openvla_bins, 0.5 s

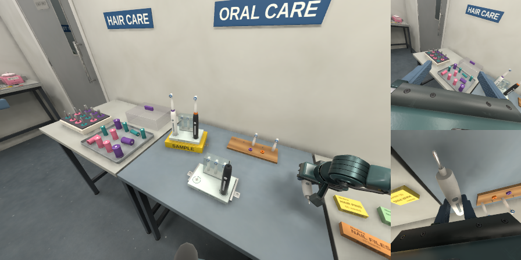R 415 184 522, 22 41 88, -89 -30 36, 27. L -483 -47 296, -16 -39 91, 98 -13 12, 110. Base. Head -3 34. Camera 520, 0 -82 -57

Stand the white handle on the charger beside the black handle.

99 80 98 151 164 186 0 128 128 128 128 128 128 255 128 128 128 128 128
